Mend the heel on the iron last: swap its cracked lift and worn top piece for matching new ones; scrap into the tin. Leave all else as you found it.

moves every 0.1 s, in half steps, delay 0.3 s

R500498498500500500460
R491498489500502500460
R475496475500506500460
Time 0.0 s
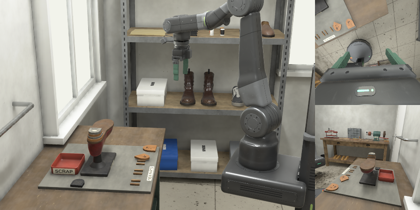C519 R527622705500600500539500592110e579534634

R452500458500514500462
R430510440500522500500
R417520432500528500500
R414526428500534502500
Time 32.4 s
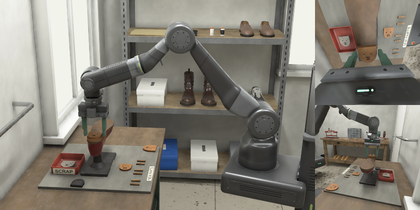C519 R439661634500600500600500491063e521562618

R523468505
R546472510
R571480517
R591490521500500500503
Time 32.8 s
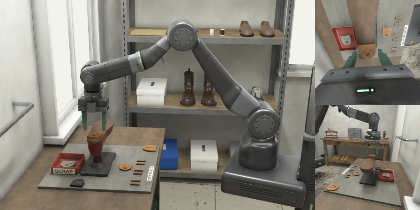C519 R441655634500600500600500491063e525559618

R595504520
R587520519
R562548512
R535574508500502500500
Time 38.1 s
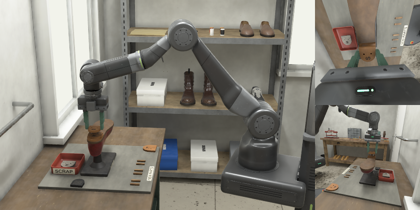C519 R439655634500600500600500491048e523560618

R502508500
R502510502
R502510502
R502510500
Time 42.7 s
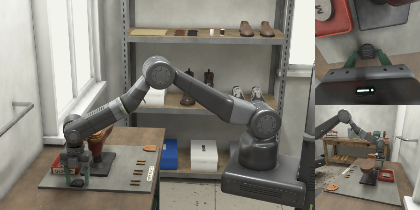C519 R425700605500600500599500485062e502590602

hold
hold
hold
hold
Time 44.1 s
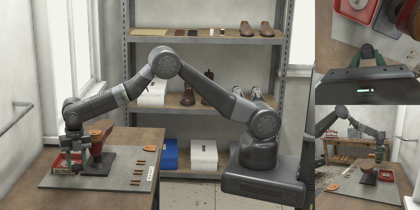C519 R425678605500600500580500560042e509578603

R505436505500408500500
R508438513500406500500
R510440519500406500500
R516446528500408500500
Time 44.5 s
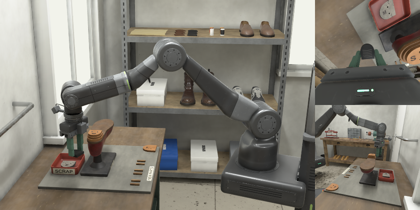C519 R425663606500600500521500598042e513573604

R521452538500408500500
R526466549500406500500
R532482558500406500500
R535496568500408500500
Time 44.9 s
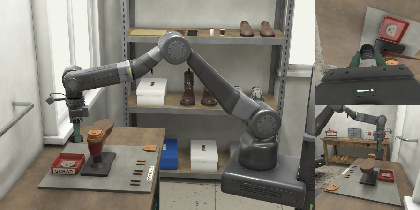C519 R428651612500600500452500587042e518567607

R537508572500410500500
R535516568500424502500
R529520555502444500500
R518518532502470500500
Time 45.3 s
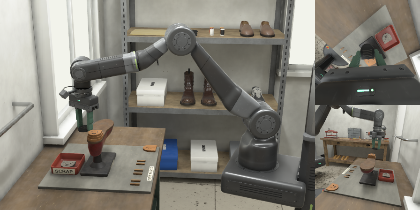C519 R434650624500600499410501543042e522561614

R507516509
R502508500500498500500
hold
hold
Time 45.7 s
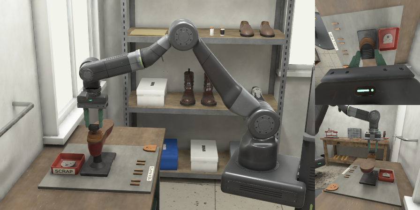C519 R439654634500600500400500509043e523560618

hold
hold
R504500501
R504502501
R502506502
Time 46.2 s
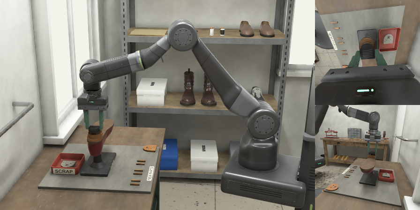C519 R439655634500600500400500509045e523560618

R502508500
R502508500
R502508502
R504510501
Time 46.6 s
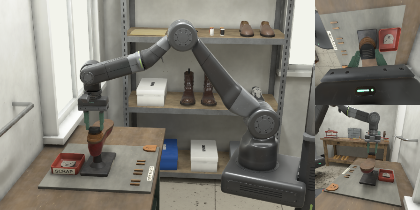C519 R439657634500600500400500509045e523561618

R504514501
R504518501
R504524501
R502528502
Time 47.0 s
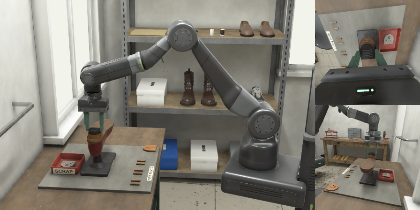C519 R439657634500600500400500509045e522561618

R502530502
R502536502
R498502502500500500500
R500500502
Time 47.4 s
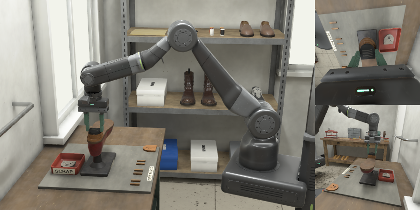C519 R439657634500600500400500509045e522561618

hold
hold
hold
hold
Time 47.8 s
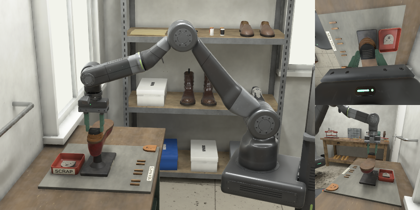C519 R439658634499600500400499509045e523561618

R502496502
R502494502
hold
hold
R502498502
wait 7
R502498502500500500513
hold
hold
hold
hold
hold
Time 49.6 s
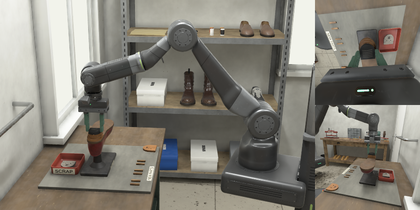C519 R439658634499600500400499509045e523561618

R504496499
R504484499
R504468499500500500540
R506454499500500500540
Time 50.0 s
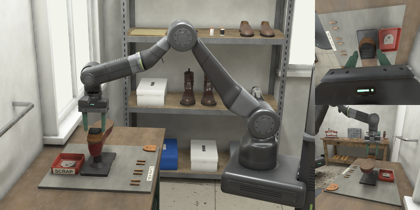C519 R439657634499600500400499509058e523561618

R512444500500500500531
R524436499
R534434498
R536442497
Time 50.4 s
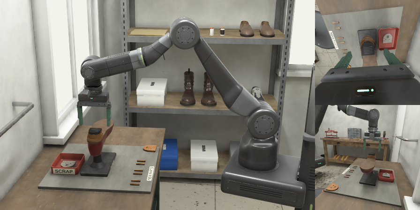C519 R440648634500600500400500509110e526557618

R534458498
R520478497
R508492499
hold
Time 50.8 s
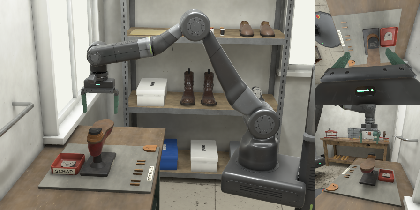C519 R448636633499600500400499509110e535550617

hold
hold
hold
hold
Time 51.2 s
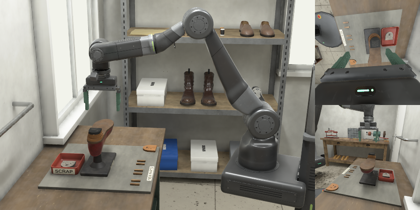C519 R448635633500600500400500509110e536550617

hold
hold
hold
hold
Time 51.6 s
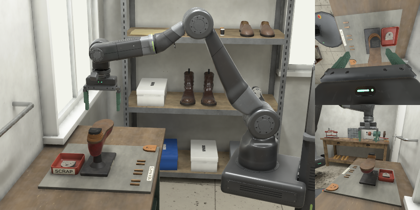C519 R448635633500600500400500509110e536550617

hold
hold
hold
hold
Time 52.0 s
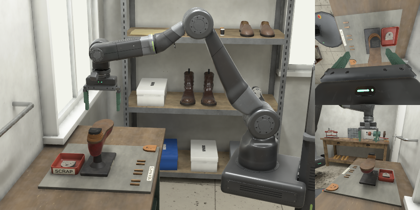C519 R448635633500600500400500509110e536550617

done
